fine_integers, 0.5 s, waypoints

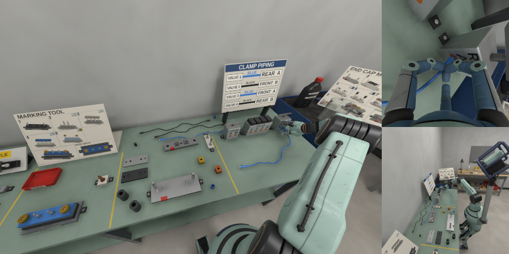R 474 -580 42, 68 -3 -73, 34 -87 35, 1, tips 0 -10 134, 5 3 129, -9 7 135. Base. Head -15 45. Camera 47 189 673, 68 -18 -71, -26 -97 0
47382,-57997,4151,26570,6743,10244,133,0,-954,13399,478,292,12930,-857,665,13463,0,0,0,-2600,7854

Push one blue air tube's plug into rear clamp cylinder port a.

48933,-58006,4251,26223,6680,10768,0,0,309,12504,-268,-158,12340,709,-367,12160,-10,-49,7,-2519,7716
